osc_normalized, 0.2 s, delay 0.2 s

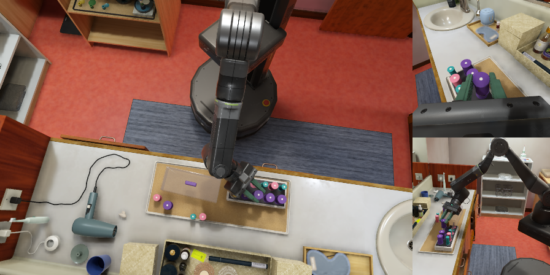R 450 510 134, -17 83 -53, 98 20 0, 31. Camera 621 437 1073, -18 -20 -96, -74 67 0

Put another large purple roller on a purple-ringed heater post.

[-0.004, 0.001, -0.002, 0.000, -0.004, -0.001, 0.49]
